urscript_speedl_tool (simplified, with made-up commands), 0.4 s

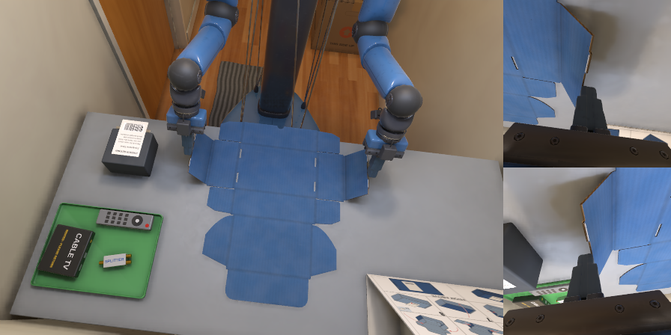R -140 812 421, -5 91 -41, 99 0 -11, 0. L 377 812 363, -4 91 -41, 99 -1 -11, 0. Base. Camera 896, 4 91 41, 100 -5 0

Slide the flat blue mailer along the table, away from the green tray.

right: speedl(in_tool([-0.102, 0.006, 0.013, 0.01, -0.21, 0.00]), a=5)
right: rq_move(255)
left: speedl(in_tool([-0.103, -0.005, 0.013, 0.00, -0.19, 0.00]), a=5)
left: rq_move(254)
set_base([0.000, 0.000, 0.000])
